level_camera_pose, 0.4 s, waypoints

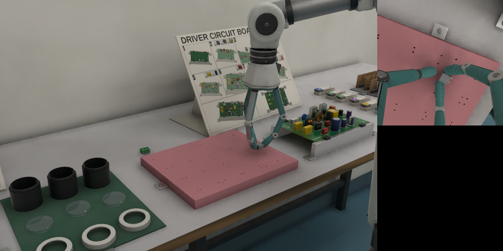R 167 414 881, 0 100 0, 43 -1 -90, 15, tips 0 -13 199, 13 6 199, -13 6 199. Base. Camera 457, 0 38 92, 100 0 0
R542603470500600500543499410015t500500500i500500500m500500500 B500500500

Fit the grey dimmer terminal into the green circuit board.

R534603500500600500494500400012i498499500m502499500
